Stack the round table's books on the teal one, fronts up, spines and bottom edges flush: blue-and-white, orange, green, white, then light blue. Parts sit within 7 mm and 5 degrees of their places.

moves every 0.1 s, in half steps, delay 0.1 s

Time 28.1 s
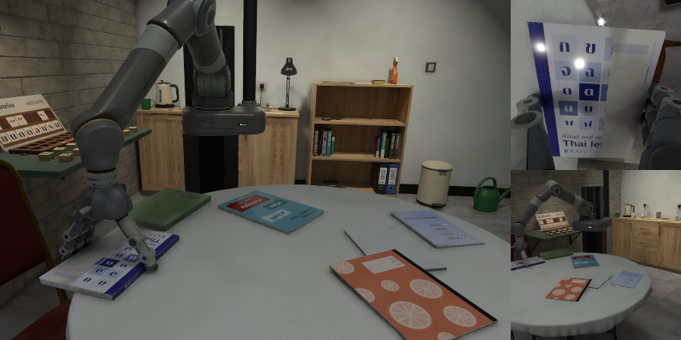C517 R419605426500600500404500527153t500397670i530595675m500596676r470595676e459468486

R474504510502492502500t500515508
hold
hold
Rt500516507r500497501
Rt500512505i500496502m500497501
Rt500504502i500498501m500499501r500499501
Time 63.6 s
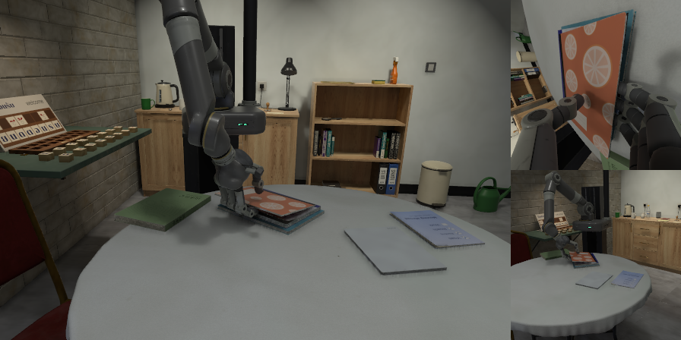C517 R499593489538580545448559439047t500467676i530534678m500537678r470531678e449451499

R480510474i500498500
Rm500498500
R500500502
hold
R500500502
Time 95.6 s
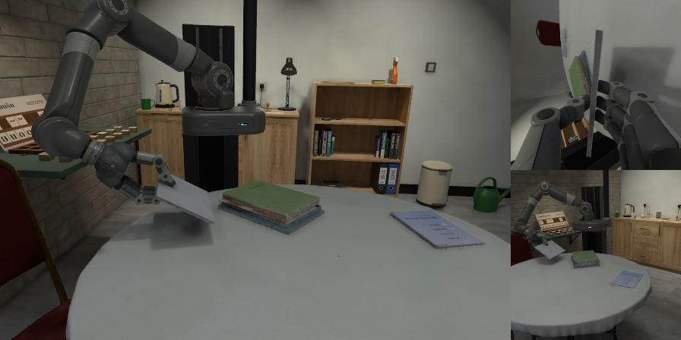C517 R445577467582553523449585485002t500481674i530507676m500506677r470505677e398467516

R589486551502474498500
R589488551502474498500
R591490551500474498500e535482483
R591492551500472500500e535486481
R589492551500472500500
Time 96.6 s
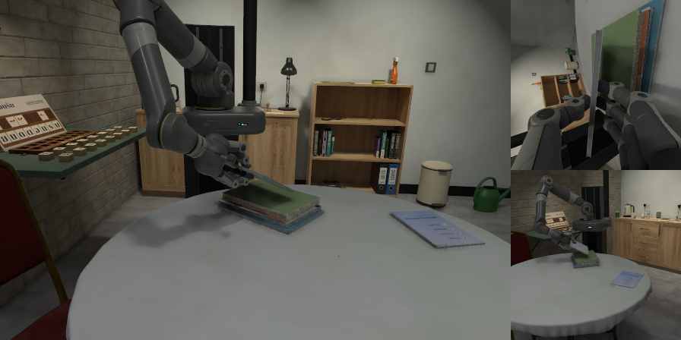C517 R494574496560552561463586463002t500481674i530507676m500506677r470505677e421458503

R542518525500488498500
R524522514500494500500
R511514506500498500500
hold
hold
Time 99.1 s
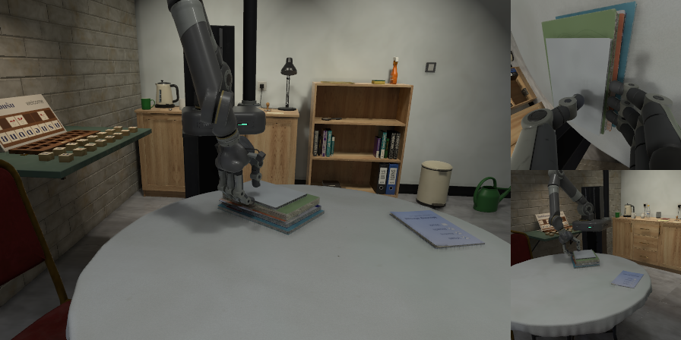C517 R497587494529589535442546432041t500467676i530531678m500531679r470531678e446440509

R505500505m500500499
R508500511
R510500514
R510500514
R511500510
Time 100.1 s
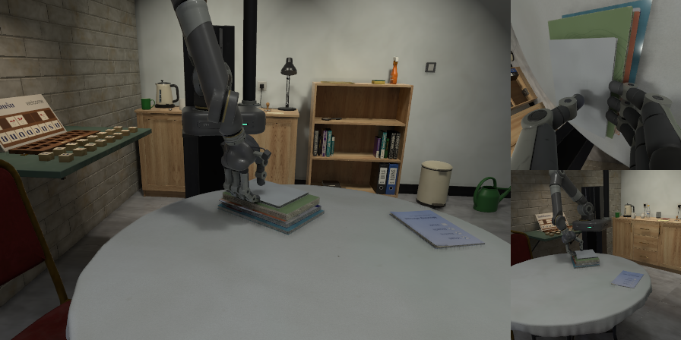C517 R501587499529589535442546432040t500467676i530530678m500531678r470531678e448440510

hold
R493478491t500491500i500510500m500509500r500509500
R486452484t500483500i500518500m500517500r500517500
R494430487498500500500t500475500i500525500m500524500r500525500
R511420492498502500500t500472500i500527500m500527500r500527500
R546436491497506504500t500473500i500528500m500527500r500528500e523468546
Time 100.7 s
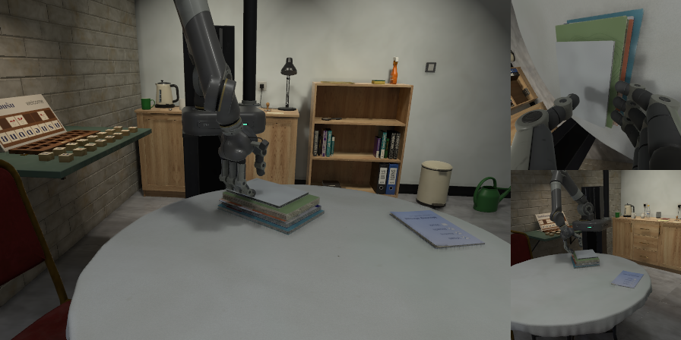C517 R499578496529589534442545432067t500455676i530545678m500545678r470545678e449434517

R577460488495512505500t500472500i500528500m500523500r500528500
R593480487495514507500t500468499i500528499m500525500r500528499
R597488488493514507500i500521499m500519500r500521499
R599494490493514507500t500486499i500513498r500513498
R597498488493514507500t500494499m500509498
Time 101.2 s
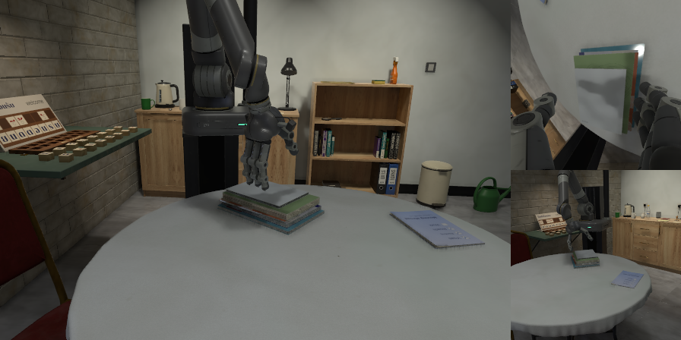C517 R519568493527592527433538436148t500413676i530588678m500584678r470587678e460429524

R597500488493516505500t500495499m500505499
R597500488493516505500t500497499r500501500
R597502490493514507500
R597504490492514509500
R597506488492514509500
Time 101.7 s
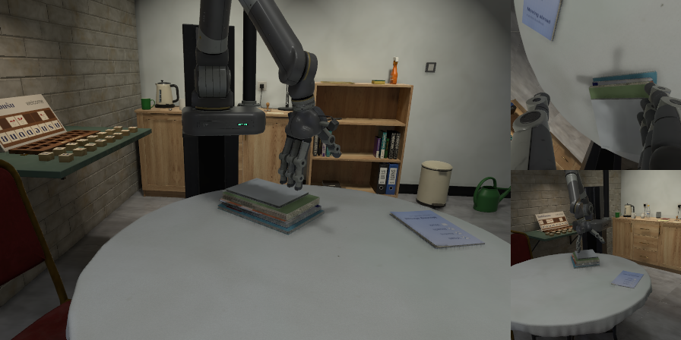C517 R546568489523596518422530445153t500406675i530592677m500593677r470593677e476431521

R597506488493516507500
R595506487493516507500e570526495
R595508489493514507500e571530498
R597510488493514507500e577536500
R597512488494514509500e579542503
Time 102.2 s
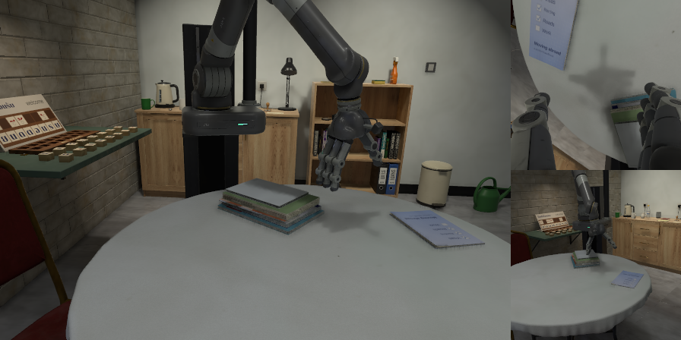C517 R573570485517598510413520455153t500405675i530593677m500592677r470593677e497439520

R595514487494514509500e580550505
R595518487494514509500e580556507
R593522489495514507500e580564507
R593526489495514507500e578572507
R591532489495514507500
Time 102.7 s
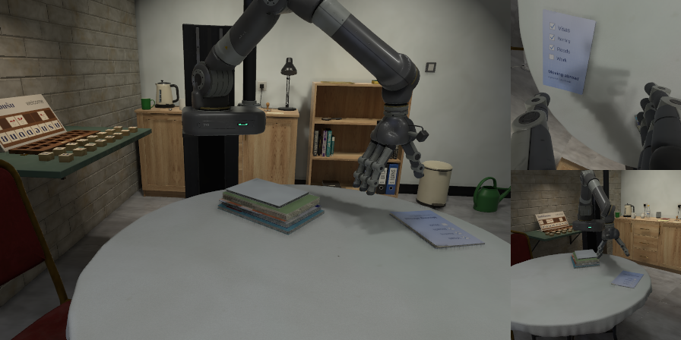C517 R599574481509600504406510467153t500405675i530593677m500592677r470593677e519454520

R589538488495514507500
R577544488497512506500
R569548489497510506500
R554552491497508504500
R539558494498506502500
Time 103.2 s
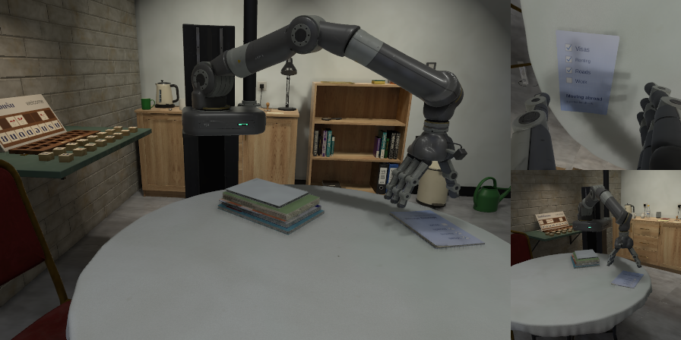C517 R621585478501600501402501478153t500405675i530593677m500592677r470593677e540482522

R523552496
R511542496
R505524497
R502510498
hold
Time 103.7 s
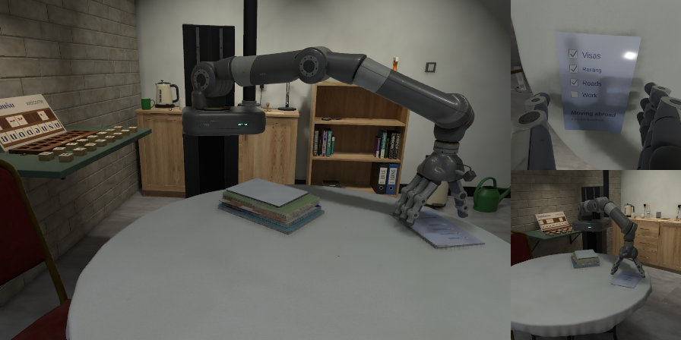C517 R627598477499600500402499481153t500405675i530593677m500592677r470593677e545499523

hold
R498502500t500502501m500498501r500499501
R500512500t500511501i500492501m500490501r500490501
R500524500t500513501i500489501m500487501r500487501
R500528500t500512500i500488501m500488500r500488500
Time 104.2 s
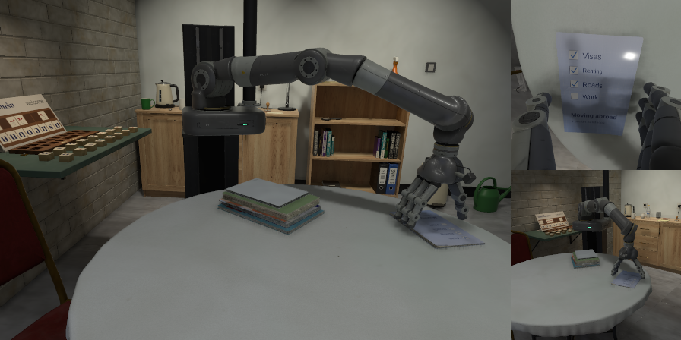C517 R628600477500600500402500481152t500411676i530588678m500587678r470587678e545500522

R500524500t500506500i500496501m500498500r500498500
R500514500t500501501i500498501m500501500r500500501
R500510500t500503502i500498501m500499501r500499501
R500510500500500502500t500502501
R496510499t500504501
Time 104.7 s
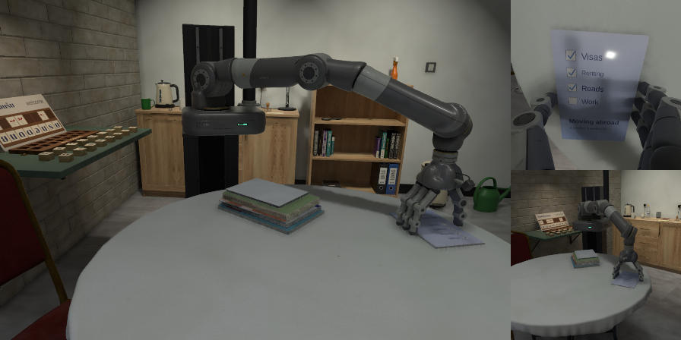C517 R628603477500600500402500481139t500418677i530581679m500581678r470581679e545504522

R484510497500496502500t500503500
R469510493500490502500
R447510487500484500500t500504501i500498500
R432510481500480500500
R417510472500476500500
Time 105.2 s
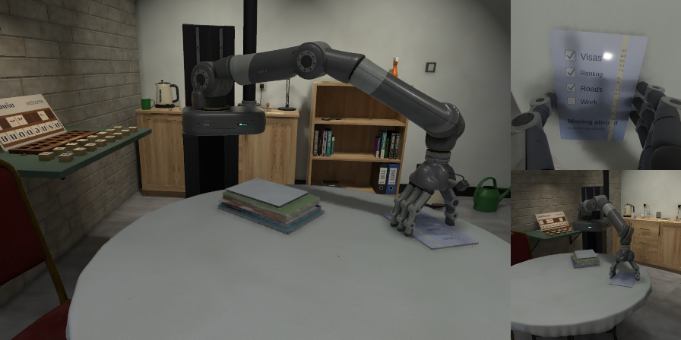C517 R620603475499600500404499473138t500418676i530579679m500579679r470579679e543496521

R408510465500474500500e452438458
R404510458500474500500t500505501i500499500m500498500r500498500e447448453
R404510454502476500500
R409510451502478500500
R409510447500482500500
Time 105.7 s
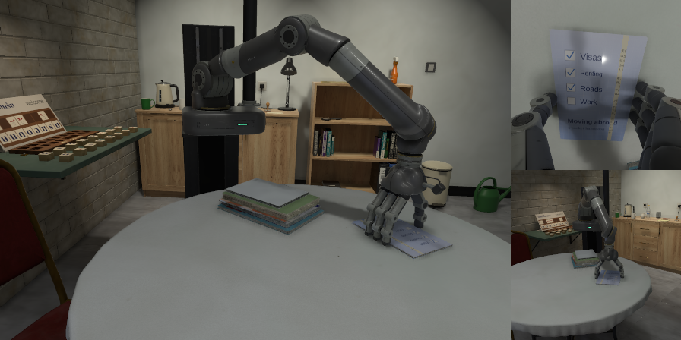C517 R597603465499600500412499452137t500418676i530578679m500578679r470577679e530480511

R410510445500486500500t500506501i500498500
R410510443500492500500
R412510441500496500500
R412510441500500500500m500498500r500499500
R410510443500506500500
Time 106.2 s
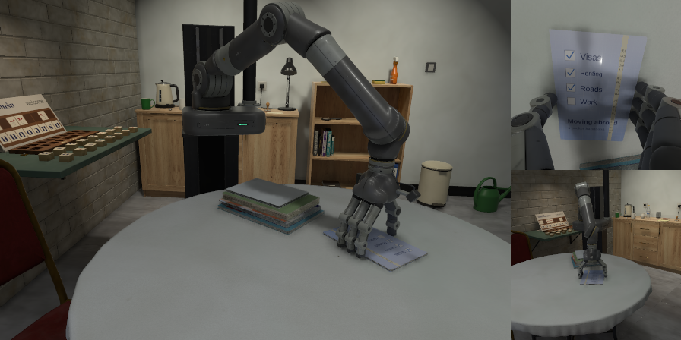C517 R574603451499600499417499444136t500418676i530577678m500578679r470577679e518473503

R410510445500512500500e447494467
R409510447500516500500e448496469
R407510448502522500500
R404510456502526500500
R401510461500528500500
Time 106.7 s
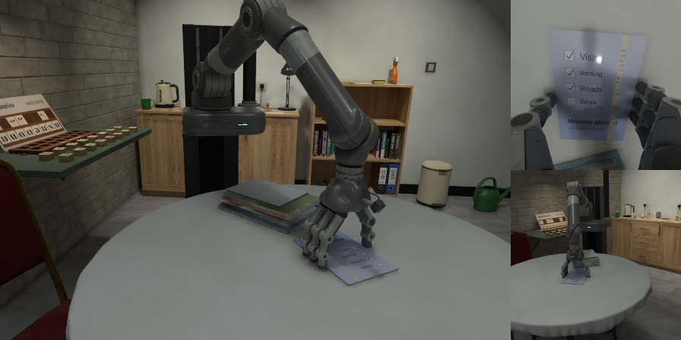C517 R551603437499600500410499457136t500418676i530577678m500577678r470577678e505471496

R400510465500530500500
R399510471500532500500
R396510477500532500500
R395510483500532500500
R394510489500532500500e447484489
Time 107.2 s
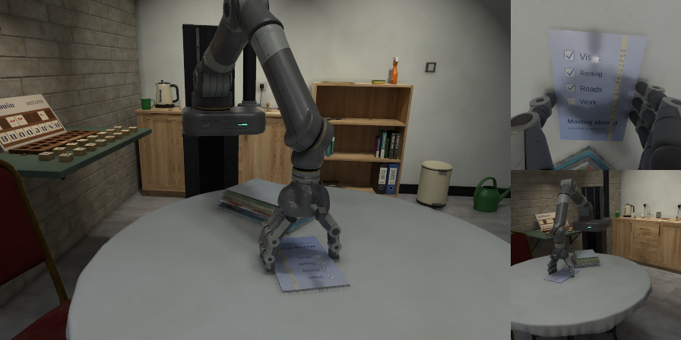C517 R525603429499600500401499485136t500418676i530577678m500577678r470577678e494467493

R395510497500530500500
R394510503500528500500
R393510507500526500500
R395510511500522500500
R394510513500518500500
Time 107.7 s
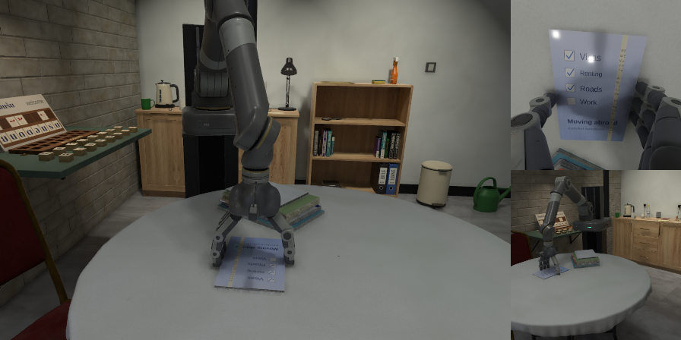C517 R498603429499600500401499510136t500418676i530577678m500577678r470577678e481461492

R396510517500516500500t500508501i500498500m500498500r500498500
R395510519500512500500
R397510524500510500500
R397510524e435490503
R396510526500504500500
